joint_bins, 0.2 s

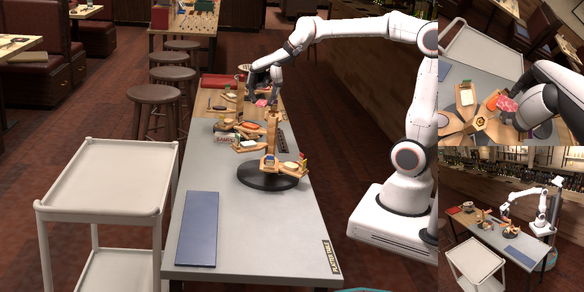R joints 9 -6 107 4 53 -43, 595 -16 281, 0 1 -100, 98 20 0, 20, tips 21 39 177, 21 96 177, 9 63 92, -15 60 82, -31 59 74. Torso joints 413. Base. Camera -89 1497 789, 45 -80 -39, -86 -51 5

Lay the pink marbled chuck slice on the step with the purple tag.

151 131 133 156 141 64 9 128 128 128 128 128 128 128 128 128 128 128 128 128 128 128 128 128 128 128
